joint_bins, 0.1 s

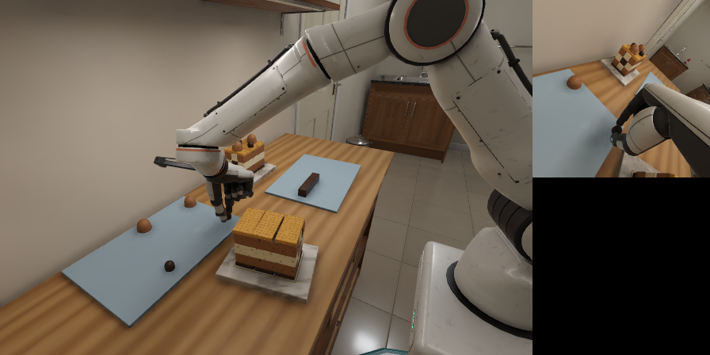R joints -15 35 90 -64 74 93, 689 31 64, 0 -2 -100, 26 -96 2, 7, tips 22 45 177, 23 84 178, 9 61 97, -14 57 86, -30 57 78. Torso joints 537. Base. Camera 261 506 509, 46 -75 -47, -85 -52 -1

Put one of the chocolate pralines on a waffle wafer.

127 119 132 128 133 123 0 128 128 128 128 128 128 128 128 128 128 128 128 128 128 128 128 128 128 128
